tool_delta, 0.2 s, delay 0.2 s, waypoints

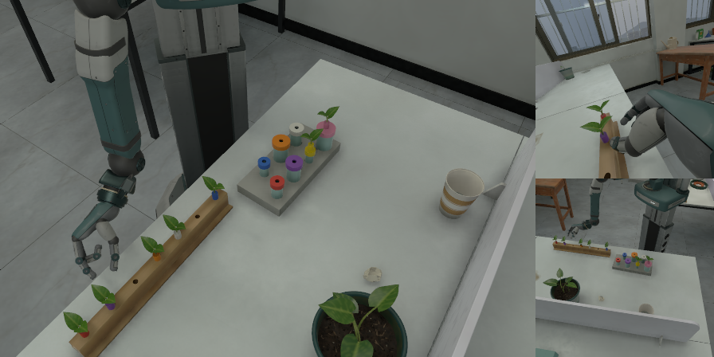R -345 830 457, 32 59 -74, -92 1 -39, 15, tips 15 26 124, 15 68 126, 6 44 74. Base. Camera 938, 0 76 65, 100 0 0

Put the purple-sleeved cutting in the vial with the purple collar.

R499509527500499500500t500501500i500500500m501499499 B500500500
